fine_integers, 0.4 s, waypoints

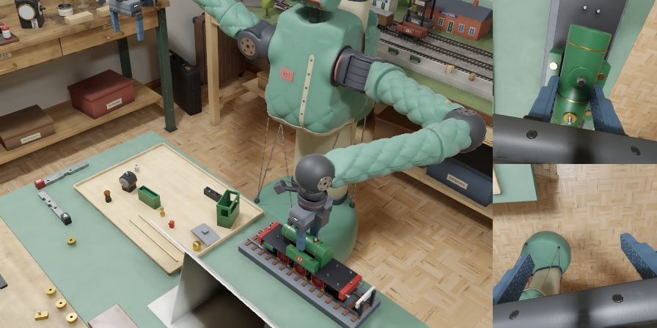R 558 -449 330, 0 0 -100, 0 -100 0, 110. L 857 490 131, 0 0 -100, -99 13 0, 39. Base. Camera 1679 924 1047, -64 -49 -60, -61 79 1
55849,-44860,33022,-31409,-7,34,11000,85682,48956,13060,20778,-23561,63,3943,0,0,0

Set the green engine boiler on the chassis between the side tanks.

55832,-44871,33029,-31409,-5,43,11000,85656,48950,12110,20778,-23564,66,2955,0,1,1
